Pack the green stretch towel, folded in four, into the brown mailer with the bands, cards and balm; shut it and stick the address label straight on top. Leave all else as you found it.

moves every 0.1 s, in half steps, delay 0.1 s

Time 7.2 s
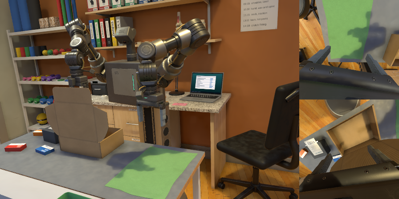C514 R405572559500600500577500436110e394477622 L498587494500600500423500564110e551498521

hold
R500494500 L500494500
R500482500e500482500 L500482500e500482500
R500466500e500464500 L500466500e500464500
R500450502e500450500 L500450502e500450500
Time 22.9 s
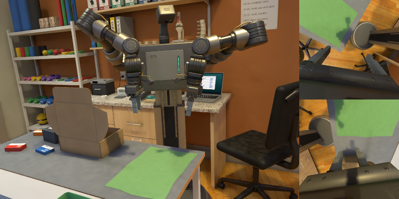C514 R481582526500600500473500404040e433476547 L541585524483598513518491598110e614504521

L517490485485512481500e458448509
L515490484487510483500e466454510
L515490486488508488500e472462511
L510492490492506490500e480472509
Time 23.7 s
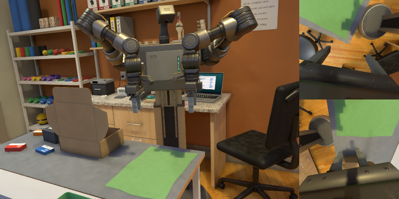C514 R481582526500600500473500404040e433476547 L546582520500600500527500596110e602489524

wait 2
R495524481500506500500 L479524466500506500486
R491548460500512500503 L459548432500510500472
R485566445500514500500e495570459 L445566409500514500500
R484568442500514500500e491574460 L442568403500514500464
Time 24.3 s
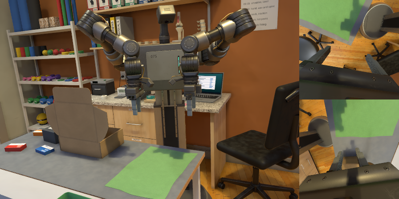C514 R480586524500600500470500405040e434480544 L542586515500600500530500595104e598493522

R485566447500516500500 L441566407498514500500
R486562451500514500500e499568469 L444562411498514500479
R488564451500514500500e503568472 L446564412498514502500
R488566449498514500500e502572474 L447566410498514502489
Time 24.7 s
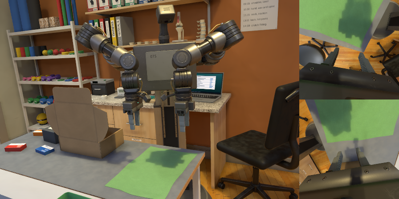C514 R477599513500600501461501408043e433494537 L532599496501600501539499592055e583503517

R486572451498512500500e504570476 L450572414498512500500
R487578457498510500500e502580478 L454578427498510500500
R487590467500508500500e499594480 L466592448498508502500
R492594478 L477596468e450596508
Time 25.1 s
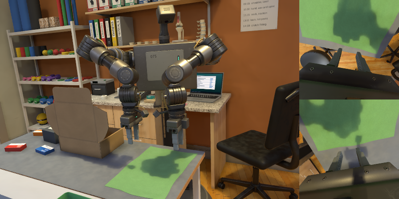C514 R475613503500600500453500412043e433508533 L522612480501600501546499589044e565516517

R496564489 L491566484e475572504
R501528496498500502500 L497530493
hold
hold
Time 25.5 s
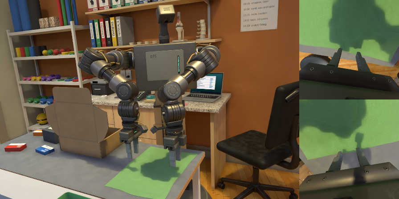C514 R474626500500600501452501413043e434520530 L520626475500600500548500588044e559530518

L500498502
L500500500
hold
R500498498
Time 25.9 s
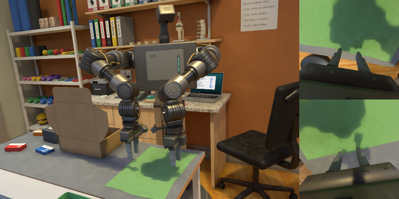C514 R474626500500600500452500413043e434520530 L520625476500600500548500588044e559530518

hold
hold
hold
R498520502 L500520498
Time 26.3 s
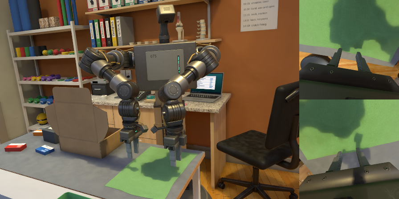C514 R474626500500600500452500413043e434520530 L520625476500600500548501588044e559530518

R498538502 L502538498
R498550502 L502550500
R498546500 L502544498e491544505
R498536500 L500536500
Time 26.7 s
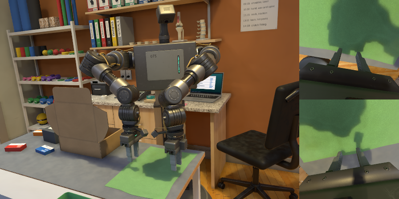C514 R474631500500600500451500413043e435524530 L520631476500600500548500588044e558535519

R500528502e498530500 L500528500
R500514502 L500516500
hold
hold
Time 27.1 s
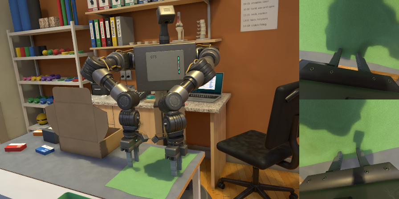C514 R473636500499600500451500413043e435529530 L520636476500600500548501588044e556541519

hold
R500510500500500500490 L500508500500500500490
R500510500500500500490
R500510500500500500490 L500510498
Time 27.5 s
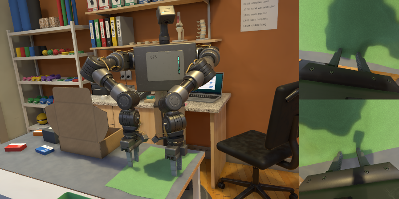C514 R473636500500600500451500413043e435529530 L520636476500600500548500588044e556541520

L500510498
hold
hold
R498510498500500500492 L500510498500500500490
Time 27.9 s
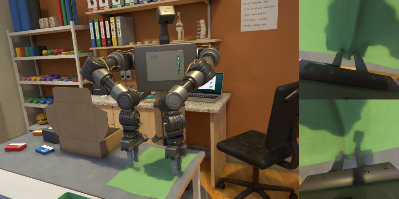C514 R474636500500600500451500413033e435529530 L520636476500600500548500588034e556541520

R498512498 L500510498500500500490
hold
R498512498500500500504
hold
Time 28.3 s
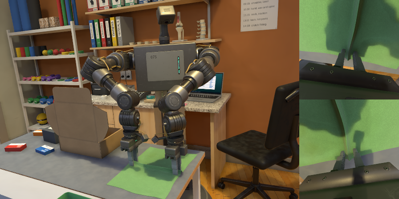C514 R473636500500600500451500413026e435529530 L520636476500600499548500588024e556541520

hold
R500510500500500500490 L500510498500500500492
R500510500500500500490
R498508500500500500490 L500508498500500500492
R498508498500500500492 L500506498
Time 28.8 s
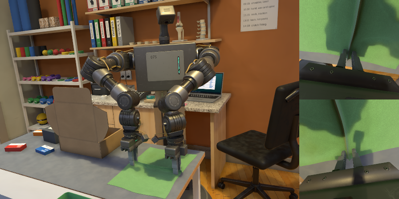C514 R474636501500600500451500413016e435529530 L520636476500600499548500588017e556541520

R498506498500500500492 L500504498502500500495
R498504498500500500492
R498502500 L500502498
R498500500500500500495 L500498500
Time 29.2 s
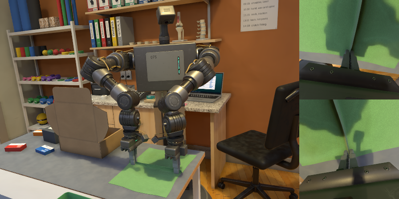C514 R474636500499600500452500413005e435529530 L520636476500600500548500588002e556541520

R500494500 L500492500
R500484500 L500484500
R500480500 L502482500
L502488500
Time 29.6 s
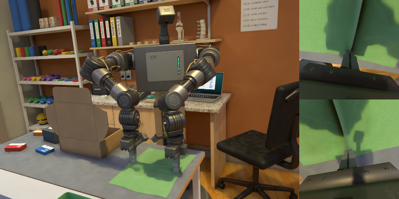C514 R473635500499600500452500413002e434528530 L520635476500600500548500588002e556539519

hold
hold
hold
hold
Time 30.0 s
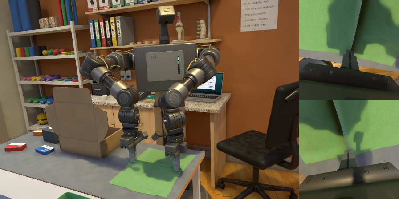C514 R473633500500600500452500413002e434527530 L520633476500600500548500588002e557538519

hold
R502500502
hold
hold
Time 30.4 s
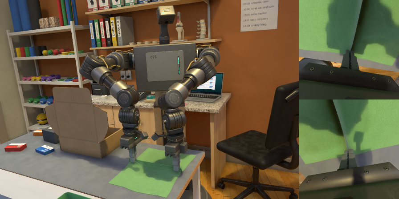C514 R473633500500600500452500413002e434527530 L520633476500600500548500588002e557538519

R500500502
hold
hold
R493456493498500502500 L497456491495500503500
R488414486493500505500 L495412483491500505500
